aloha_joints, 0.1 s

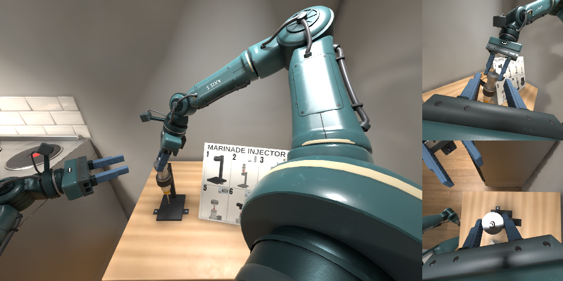R joints -32 135 16 108 -37 37 -42, 475 -260 1021, 25 37 -89, 83 -56 0, 42. L joints 55 -1 -42 62 -68 67 -70, 507 -161 1060, -21 -97 -9, -98 22 0, 51. Torso joints 402. Base. Head -49 32. Camera 88 -68 1352, 56 -64 -52, -75 -66 0
[0.967, -0.010, -0.730, 1.075, -1.193, 1.173, -1.224, 0.46, -0.560, 2.350, 0.271, 1.890, -0.647, 0.642, -0.736, 0.39, 0.402, 0.000, 0.000, 0.000, -0.855, 0.552]

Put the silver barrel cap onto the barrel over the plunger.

[0.967, -0.009, -0.730, 1.075, -1.193, 1.173, -1.224, 0.46, -0.561, 2.350, 0.271, 1.890, -0.646, 0.642, -0.737, 0.53, 0.402, 0.000, 0.000, 0.000, -0.854, 0.552]
